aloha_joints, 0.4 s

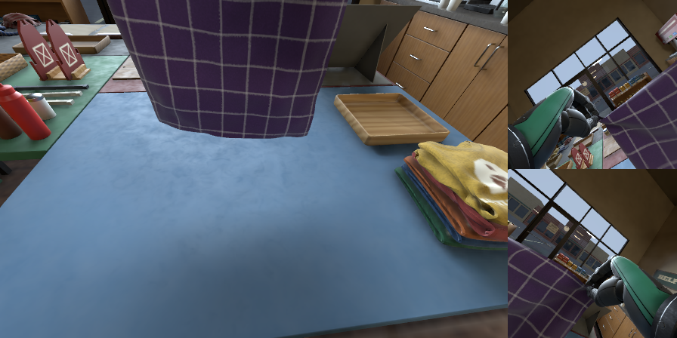R joints 123 52 -58 119 44 -83 57, 555 -159 464, 77 1 -64, 64 1 77, 0, tips 14 43 123, 21 53 125, 4 52 125, -13 47 122, -28 49 110. L joints 100 42 -33 117 38 -85 41, 571 159 459, 76 -10 -65, -64 6 -76, 0, tips 15 -46 122, 21 -56 125, 4 -53 123, -12 -52 122, -28 -53 109. Torso joints 140. Base. Head -6 30. Camera 205 -10 377, 70 -9 -71, -10 -99 3
[1.750, 0.726, -0.568, 2.035, 0.661, -1.484, 0.720, 0.00, 0.015, -0.046, 0.122, 0.021, -0.056, 0.125, 0.004, -0.053, 0.123, -0.012, -0.052, 0.122, -0.028, -0.053, 0.109, 2.141, 0.914, -1.008, 2.074, 0.768, -1.443, 0.998, 0.00, 0.014, 0.043, 0.123, 0.021, 0.053, 0.125, 0.004, 0.052, 0.125, -0.013, 0.047, 0.122, -0.028, 0.049, 0.110, 0.140, 0.000, 0.000, 0.000, -0.105, 0.521]

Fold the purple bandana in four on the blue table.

[1.750, 0.726, -0.568, 2.036, 0.661, -1.484, 0.720, 0.01, 0.017, -0.055, 0.118, 0.020, -0.048, 0.122, 0.004, -0.053, 0.123, -0.012, -0.052, 0.122, -0.028, -0.053, 0.109, 2.141, 0.914, -1.008, 2.074, 0.768, -1.443, 0.998, 0.00, 0.016, 0.054, 0.118, 0.020, 0.043, 0.121, 0.004, 0.049, 0.123, -0.013, 0.047, 0.122, -0.028, 0.049, 0.110, 0.140, 0.000, 0.000, 0.000, -0.105, 0.521]
